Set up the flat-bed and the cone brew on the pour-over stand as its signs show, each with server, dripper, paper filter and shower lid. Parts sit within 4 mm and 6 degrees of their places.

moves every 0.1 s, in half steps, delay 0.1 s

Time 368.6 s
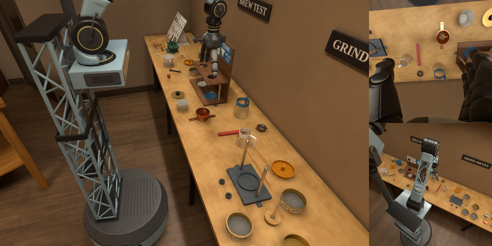C539 R537631527500600500487500599153t500408676i530590678m500590678r470590678e472470500

R500538500e498538500
R500538500e498538500
R500538500e498538498
R500540500e500540498
R500540500e500540500
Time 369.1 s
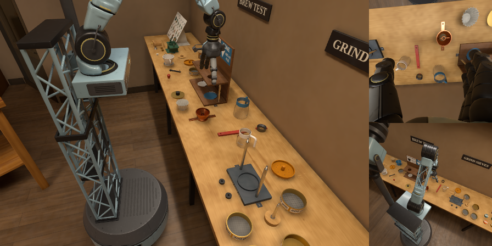C539 R537642527500600500487500599153t500408676i530590678m500590678r470590678e472481500

R500538500e498540500
R500540500e498540500
R500536500e498540498
R500528498e492534497
R500514498e492520497
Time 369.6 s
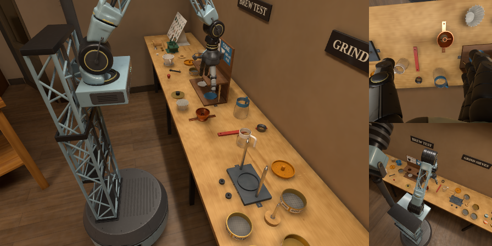C539 R537652527500600500487500599153t500408676i530590678m500590678r470590678e471491500

hold
hold
hold
hold
R502502498
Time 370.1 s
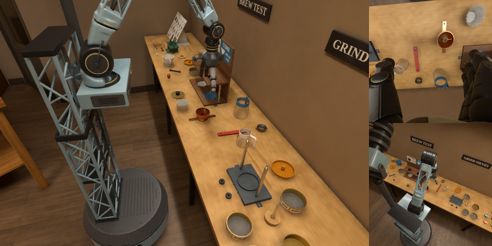C539 R537652527500600500487500599153t500408676i530590678m500590678r470590678e471492500

R513510490500506500500t500503500i500496500m500496500r500496500
R529522478500516500500t500507500i500493500m500493500r500493500
R553540459498526500500t500510500i500491500m500491500r500491500
R571552444498534500500t500510499i500490499m500490499r500490499
R581560437500538500500t500509499i500490499m500490499r500490499
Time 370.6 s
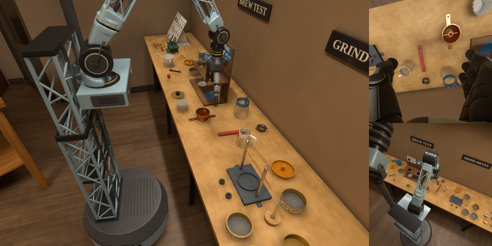C539 R548660519500600499505501600138t500418676i530579678m500579678r470579678e481499500

R582560435500540498500t500507500i500490500m500490500r500490500
R582560433500540498500t500507500i500490500m500490500r500490500
R582562435500538498500t500507500i500489500m500489500r500489500
R584562435500538498500t500507500i500489500m500489500r500489500
R585560437500540498500t500508499i500489500m500489500r500489500
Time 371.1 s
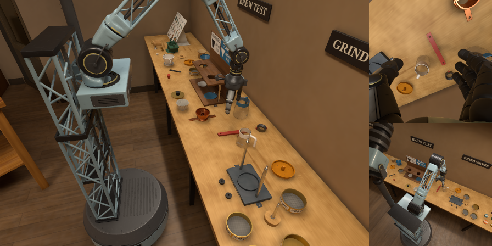C539 R570677501499600499541501591111t500429676i530563678m500563678r470563678e501516496

R582560435500540498500t500508499i500495500m500495500r500495500
R577556440502536498500t500509499i500496500m500496500r500496500
R558544452502528498500t500509500
R539528471499518496500t500503501i500495500m500495500r500495500
R519512488499510496500t500499500i500499500m500499500r500499500
